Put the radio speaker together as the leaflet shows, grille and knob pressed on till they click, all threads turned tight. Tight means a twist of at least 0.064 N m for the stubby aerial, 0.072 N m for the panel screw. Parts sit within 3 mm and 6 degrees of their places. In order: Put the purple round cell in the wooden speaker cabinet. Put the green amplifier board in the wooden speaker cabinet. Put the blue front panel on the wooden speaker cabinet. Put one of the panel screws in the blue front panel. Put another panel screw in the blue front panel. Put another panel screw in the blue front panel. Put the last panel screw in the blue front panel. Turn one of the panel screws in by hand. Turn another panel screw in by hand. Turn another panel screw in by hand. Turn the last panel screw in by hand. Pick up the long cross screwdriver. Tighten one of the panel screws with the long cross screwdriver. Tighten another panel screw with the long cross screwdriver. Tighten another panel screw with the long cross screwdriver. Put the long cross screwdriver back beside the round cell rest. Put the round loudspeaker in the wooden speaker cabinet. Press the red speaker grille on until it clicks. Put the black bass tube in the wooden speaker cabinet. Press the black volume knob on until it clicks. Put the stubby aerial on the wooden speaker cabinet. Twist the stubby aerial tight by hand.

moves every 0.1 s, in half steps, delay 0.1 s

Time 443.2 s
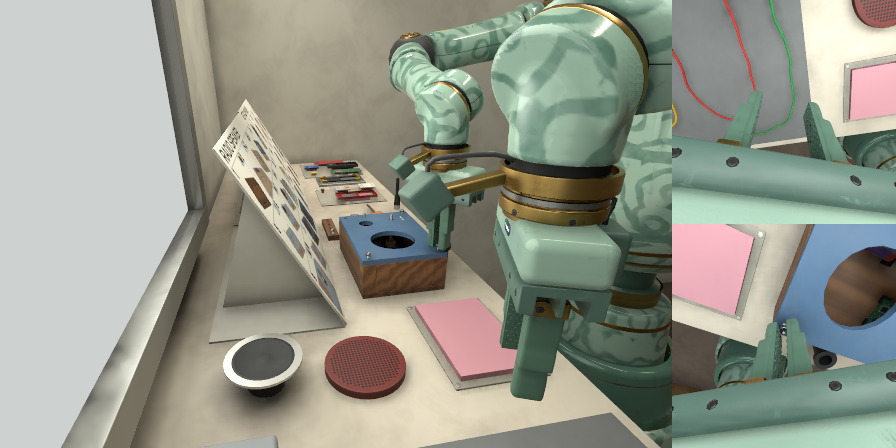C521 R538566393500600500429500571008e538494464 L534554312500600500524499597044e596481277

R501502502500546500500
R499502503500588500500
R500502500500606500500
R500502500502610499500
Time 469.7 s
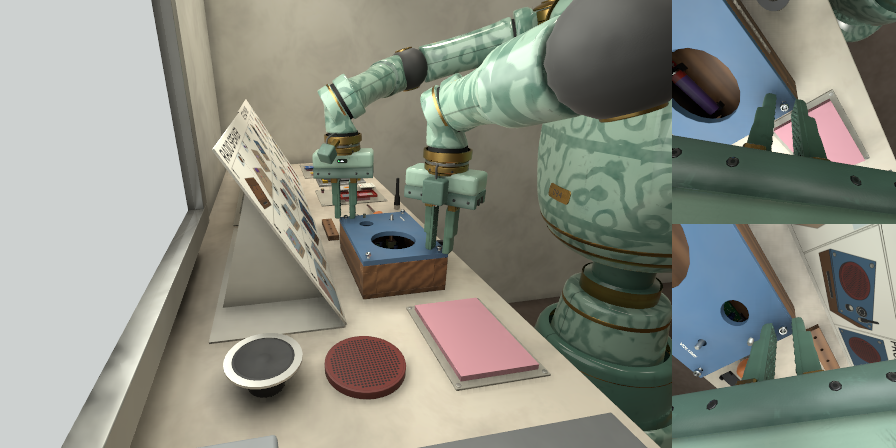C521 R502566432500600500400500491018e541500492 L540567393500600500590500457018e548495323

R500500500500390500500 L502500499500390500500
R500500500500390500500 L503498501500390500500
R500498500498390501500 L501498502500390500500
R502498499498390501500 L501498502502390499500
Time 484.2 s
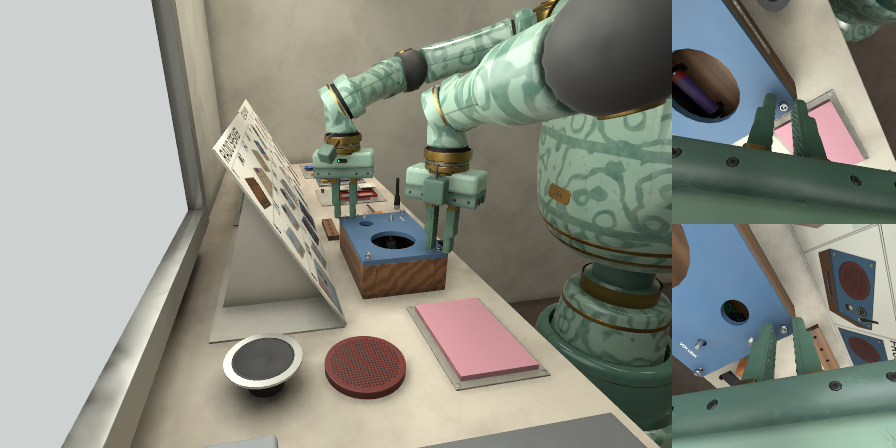C521 R501566432500600500400500502018e541500492 L540567393500600499585500448018e548496323

R500500500500390500500 L502498499502390499500
R500498500500390500500 L500498500500390500500
R500498500498390501500 L500500500500390500500
R500500500498390501500e503508503 L501500502502390499500
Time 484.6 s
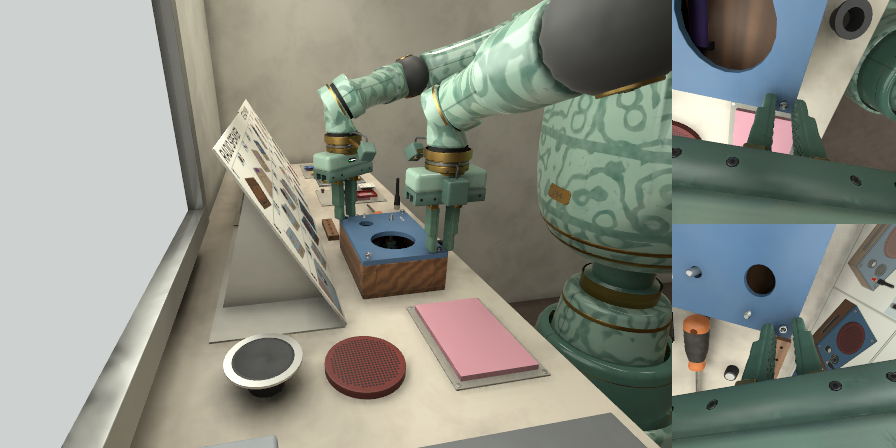C521 R501566432501600500431501427018e542503491 L540567393500600500596500528018e547492324

R501500502499390503500 L501498502502390499500
R502498499499390503500 L502498499500390500500e498490501
R500498500500390500500 L502498499500390500500
R500498500500390500500 L503500501502390499500
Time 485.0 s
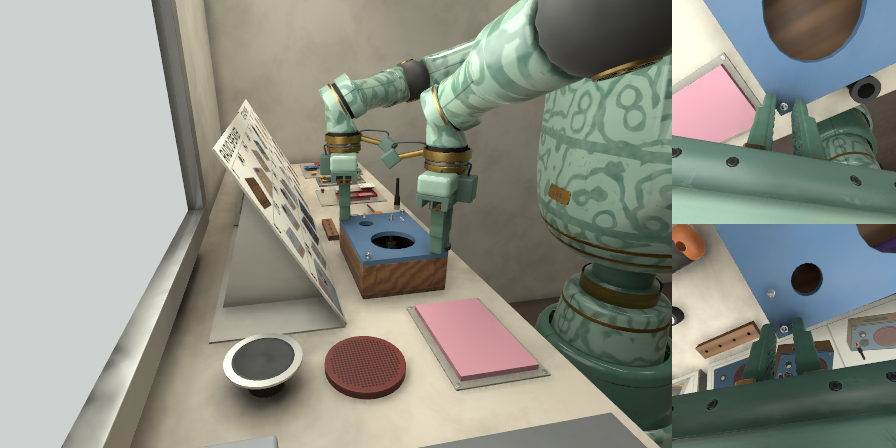C521 R501566433500600500518500402018e543506491 L540567393500600500535500594018e546488325

R502500499498414501500 L501500502503390501500
R500500500498458501500 L500498500500390500500
R500498500500490500500 L500498500500414500500
L500500500500458500500
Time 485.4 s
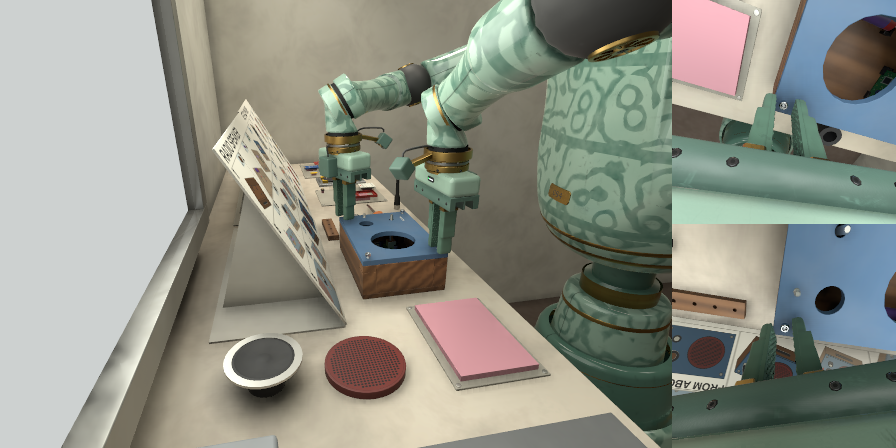C521 R501566433500600500554500416018e544508491 L540567393500600500460500592018e545485326

hold
hold
R501500502500500500482 L502498499500502500482
hold
hold
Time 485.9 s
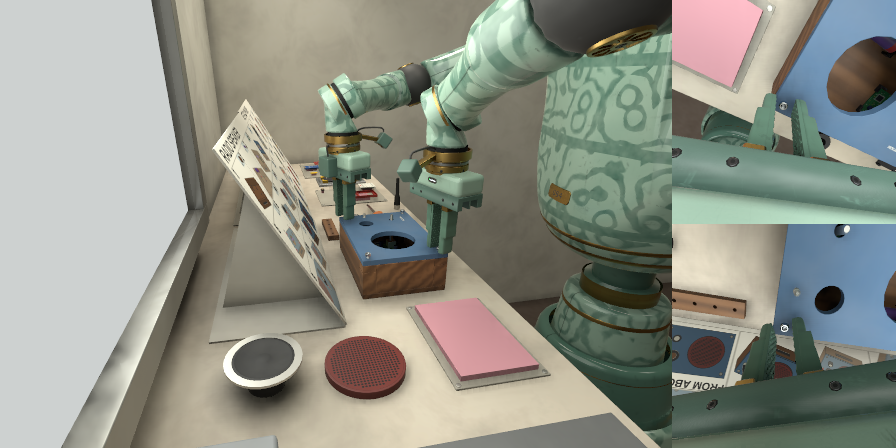C521 R501566432500600500554500416008e544508491 L540567393500600500456500590008e545485326

hold
R501498502500508500500 L500500500500508500500
R501500502500546500500 L500500500500546500500
R501500502502588499500 L500500500500586500500
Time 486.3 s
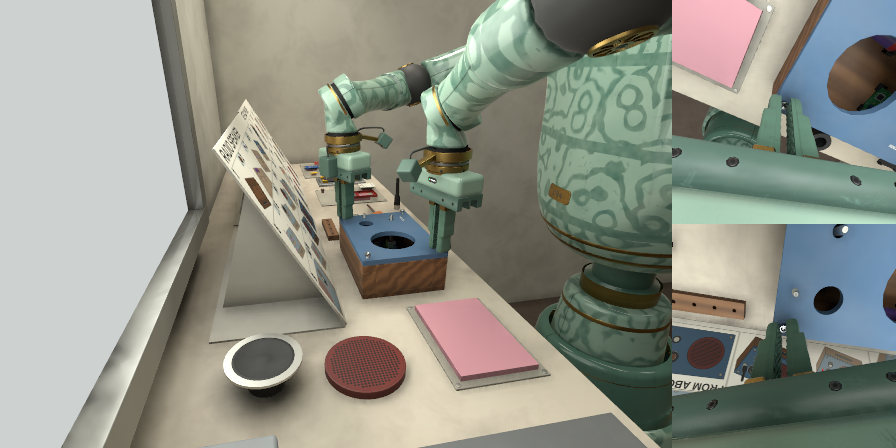C521 R501566432500600500552500415007e544507491 L540567393500600500459500591008e545485326

R501500502502606499500 L500500500500606500500
R501500502502610499500 L500500500498610501500
R503500501502610499500 L500500500498610501500
R503500501502610499500 L500500500498610501500
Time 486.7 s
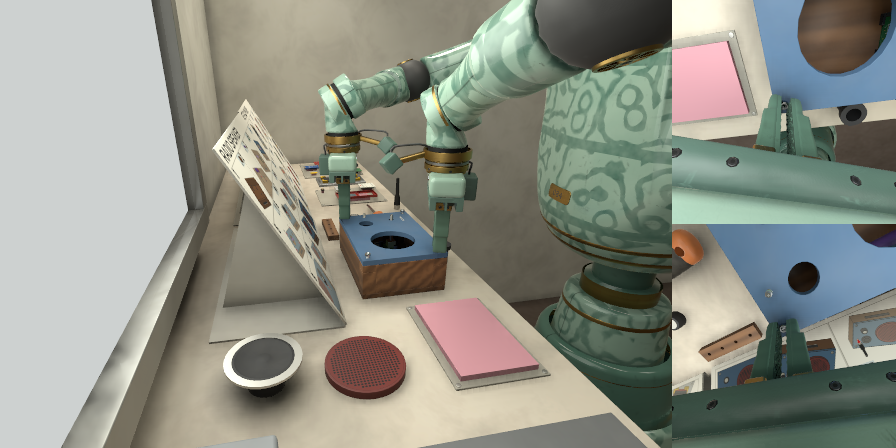C521 R501566433500600500472500404007e543504492 L540567393500600500539500592008e546489325

R502500499502610499500 L501500502498610501500
R502500499502610499500 L501500502500610500500e505522496
R502500499500610500500 L501500502500610500500
R502500499500610500500 L501500502500610500500
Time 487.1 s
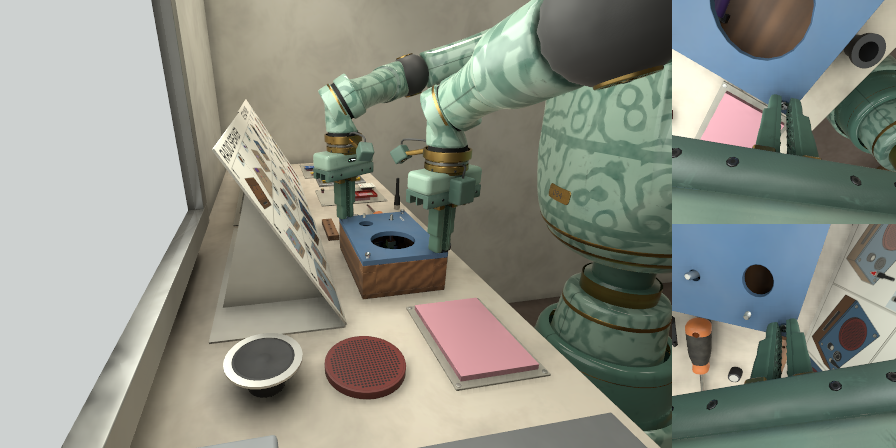C521 R501566433500600500415500447007e542502492 L540567393500600500590500543008e546491324

R499500498502610499500 L501500502500612500500
R499500498502610499500 L503500501500610500500
R499500498500610500500 L503500501500610500500
R499500498500610500500 L503500501498610501500
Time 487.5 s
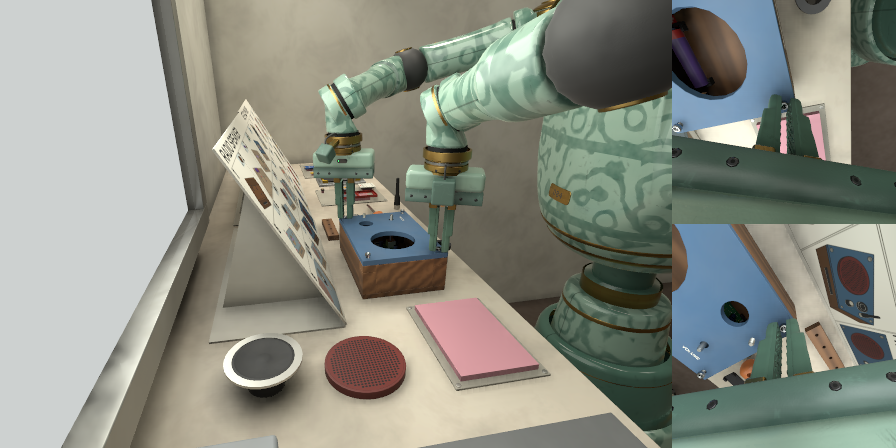C521 R502566433500600501407500537007e541498492 L540567393500600500588500453008e548495323

R499500498500610500500 L503500501498610501500
R500500500500610500500 L503500501500610500500
R498500501500610500500 L503500501499610498500e507520497
R498500501500610500500 L502500499497612499500
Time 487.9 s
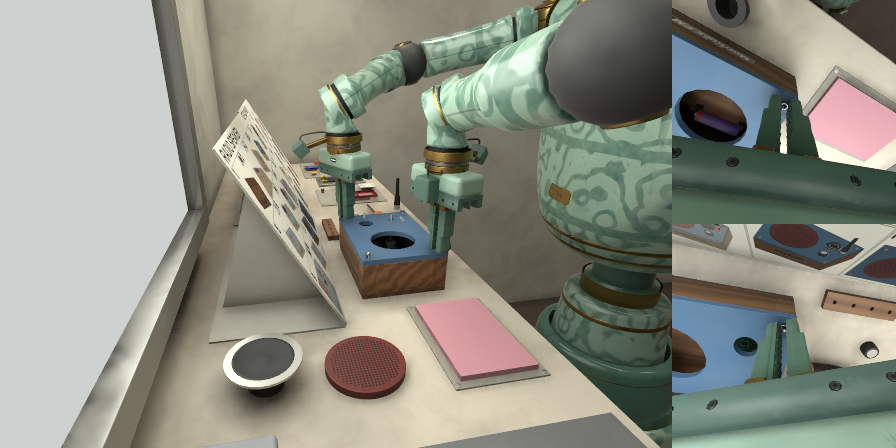C521 R502566433501600500455500589007e540496492 L540567393499600500534500406008e548498323

R498500501503612501500 L502500499498612501500
R498500501503612501500 L502500499498610501500
R498500501503610501500e493476494 L502500499497610499500
R499500503500610500500 L502500499497610499500
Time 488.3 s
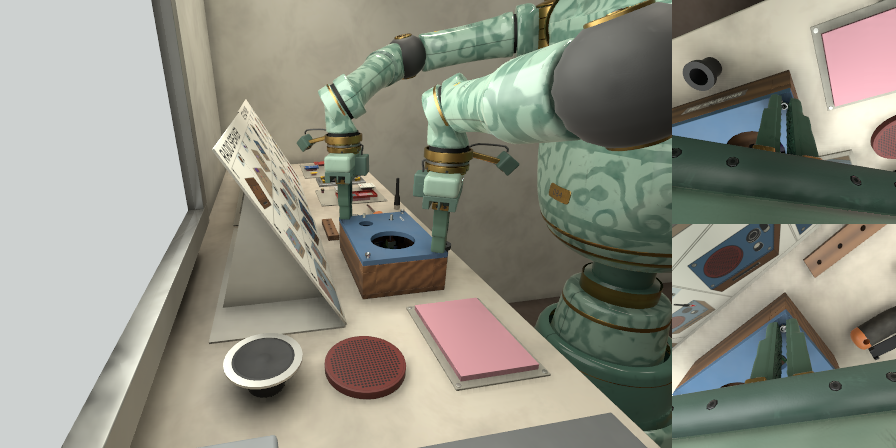C521 R502566432501600500545500589007e539490491 L540567393499600500445500417008e550502322

R499500503502610499500 L502500499499610498500
R499500503503602501500 L502500499500610500500
R499500503503564501500 L502500499498610501500
L501500497498602501500
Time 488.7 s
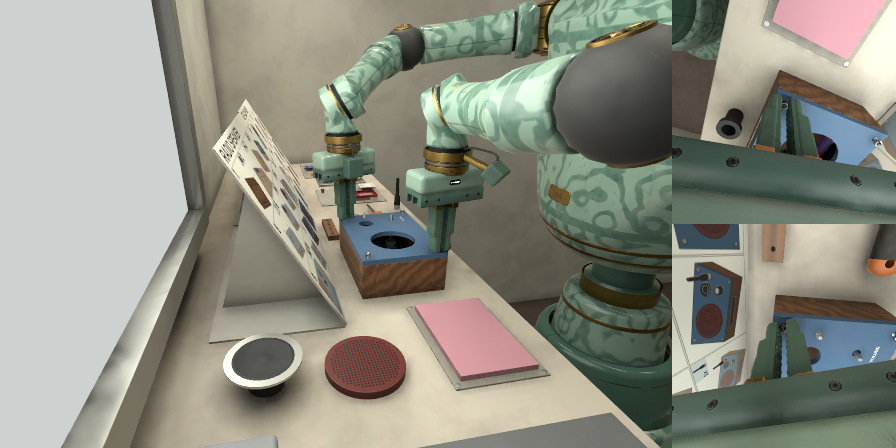C521 R501566432500600499594500534007e538487490 L540567394499600501401500485007e551505322

R500500504502504499500 L501500497497564499500
hold
L501500497500504500500
hold
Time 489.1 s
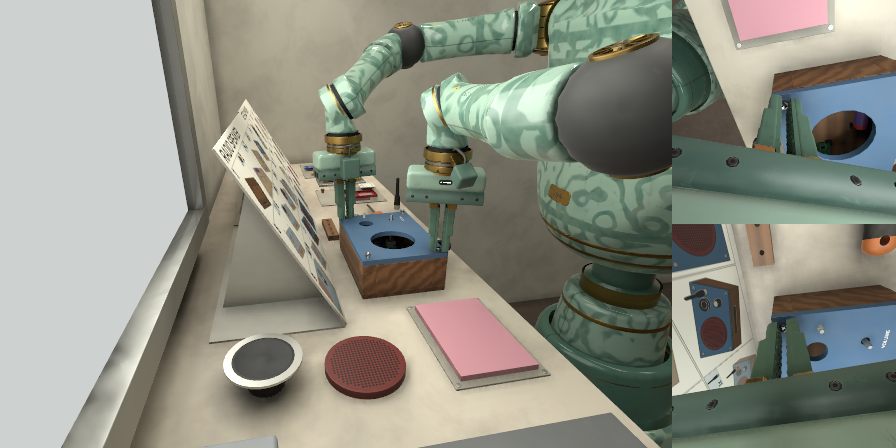C521 R501566432500600499596500529007e538487490 L540567394500600501403500524007e551506322

hold
R500500504501498502511 L501500497498498501511
hold
R501500502
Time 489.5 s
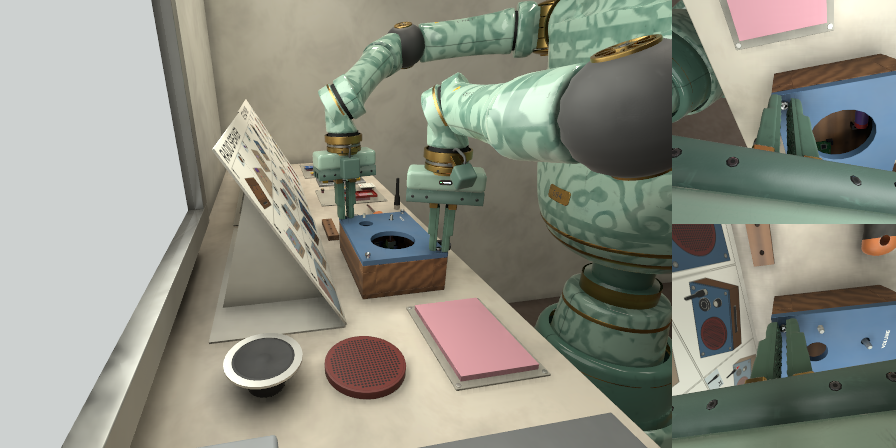C521 R501566432500600499596500529012e538487490 L540567393500600501403499524018e551506321

hold
R502500499502492499500 L500500500500492500500
R500500500500456500500 L501500502500458500500
R500498500498416501500 L501498502500420500500e498494501
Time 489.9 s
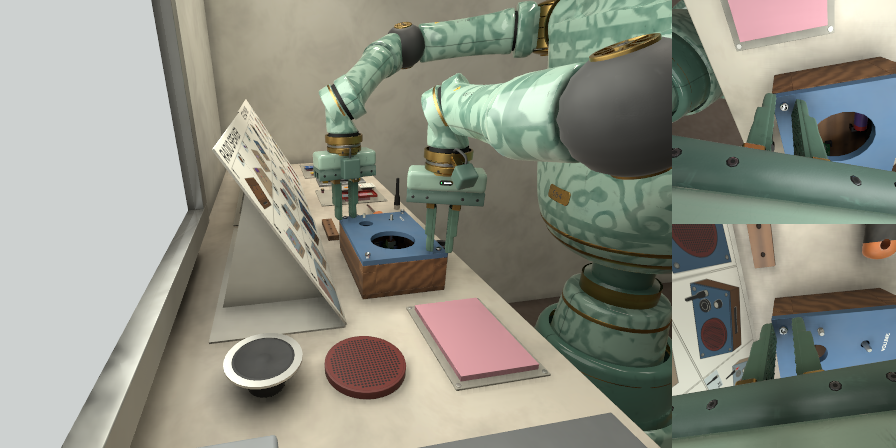C521 R501566433500600500594500535018e539487490 L540567393500600500402500518018e551505322

R500498500500398500500 L500498500502400499500
R502498499500394500500 L502500499502398499500
R502500499498394501500 L502500499500398500500
R500500500498394501500 L500498500500398500500
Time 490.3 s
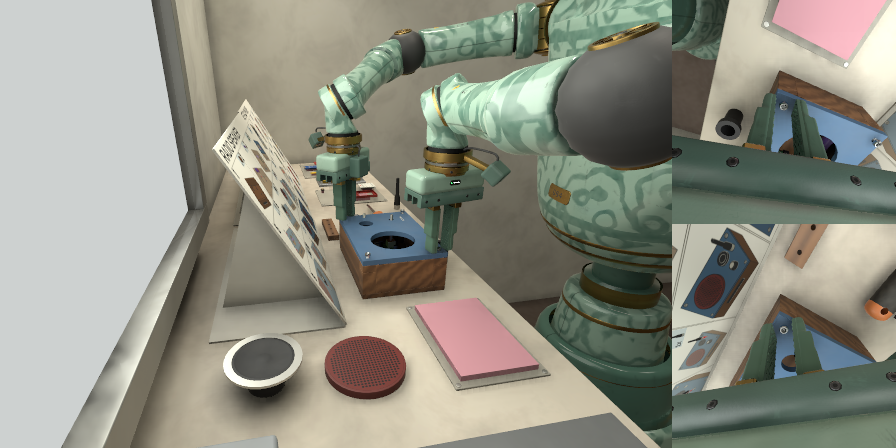C521 R501566432500600500544500590018e539492491 L540567393500600500415500448018e550503322

R501498502500394500500 L501498502501398502500
R502498499500394500500 L502500499501398502500
R502498499500394500500 L502498499502398499500
R500500500498394501500 L502498499502398499500
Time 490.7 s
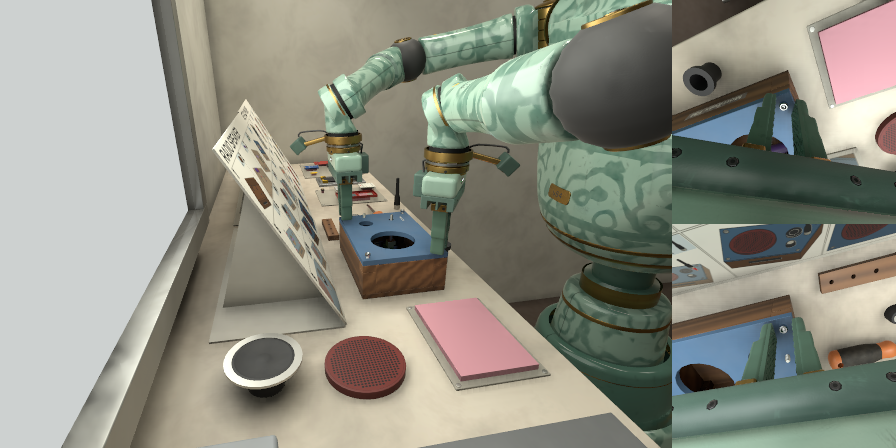C521 R502566432500600500475500597018e540495492 L540567393499600500466499406018e549500322

R500500500498396501500 L501498502500398500500
R500500500500396500500 L501500502500398500500
R500498500500394500500 L500500500502398499500
R502498499498394501500 L502498499502398499500
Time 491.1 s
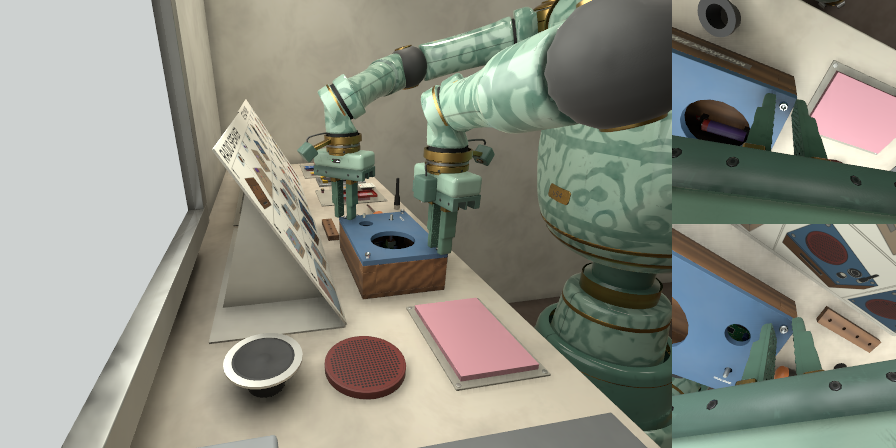C521 R501566433501600500409501542018e541499492 L540567393500600500550500413018e548496323

R502500499498394501500e503508501 L502498499500398500500
R500500500499394503500 L500498500500398500500e497492503
R500498500499394503500 L500500500502398499500
R502498499500394500500 L502500499502398499500
